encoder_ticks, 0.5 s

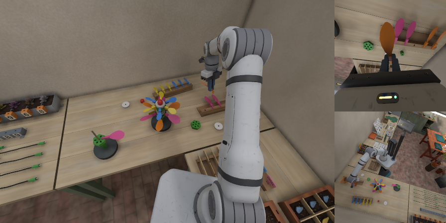R joints -7 47 78 -11 69 -32, 651 38 198, -20 -20 -96, 70 -71 0, 8. Torso joints 598. Base. Head 11 53. Camera -3 165 801, 59 12 -80, 20 -98 0
1964,2580,2940,1924,2829,1687,8,598,0,0,2048,2178,2655

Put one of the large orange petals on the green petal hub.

1810,2465,3100,1922,2786,1684,6,598,0,0,2048,2178,2655
